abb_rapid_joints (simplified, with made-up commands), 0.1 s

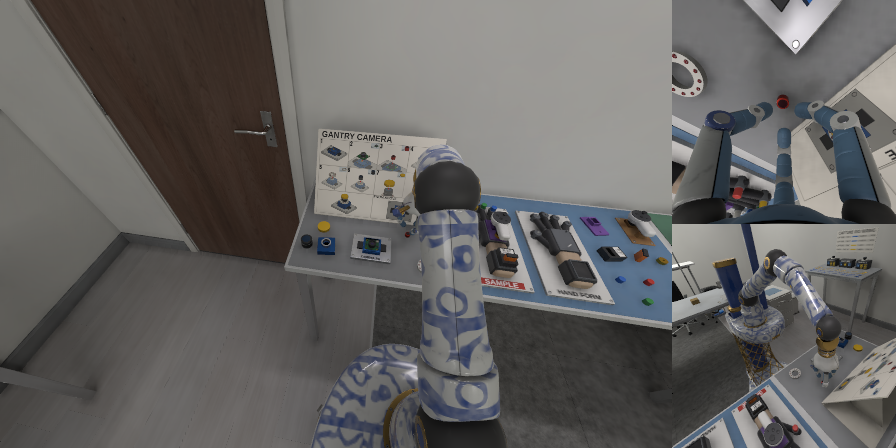R joints -11 51 -19 76 18 56 -22, 625 2 50, 0 0 -100, 98 19 0, 31, tips 0 -24 147, 20 11 147, -20 12 147. Torso joints 527. Base. Camera 17 163 726, 65 10 -76, 15 -99 0
MoveAbsJ [-11.4,50.5,-18.7,76.1,17.5,55.9,-21.5], v10, fine, tool0;
g_MoveTo 30.6;
Set_thumb [0.0,-23.5,147.0];
Set_index [19.8,11.3,146.7];
Set_middle [-20.3,12.0,147.0];
Set_torso [527.3];
Set_base [0.0,0.0,0.0];

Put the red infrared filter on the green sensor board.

MoveAbsJ [-11.3,50.7,-18.7,75.9,17.6,56.2,-21.5], v10, fine, tool0;
Set_thumb [0.0,-23.3,147.0];
Set_index [19.7,11.4,146.7];
Set_middle [-19.7,12.1,146.9];
Set_base [0.1,0.1,0.0];
